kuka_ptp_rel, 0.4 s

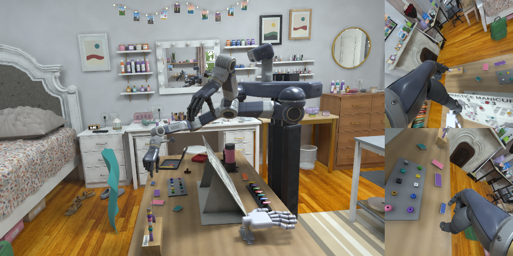R joints 38 67 -73 53 83 -58 -37, 650 -231 57, -1 0 -100, 74 67 -1, 33, tips 15 13 124, 15 80 126, 6 44 74, -10 40 66, -22 39 60. L joints -36 98 46 77 -63 -105 -31, 569 167 417, 0 0 -100, -100 0 0, 96, tips 15 12 123, 21 -106 124, 4 -106 125, -13 -107 122, -28 -104 102. Torso joints 536. Base. Camera 1115 1052 595, -48 -85 -21, -87 50 -5

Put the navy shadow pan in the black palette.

R: PTP_REL {A1 -9.00, A2 1.66, A3 4.65, A4 -15.17, A5 6.99, A6 -4.59, A7 -18.89}
R: GRIP(34.6)
L: PTP_REL {A1 -0.12, A2 0.01, A3 -0.10, A4 0.14, A5 -0.07, A6 -0.08, A7 -0.03}
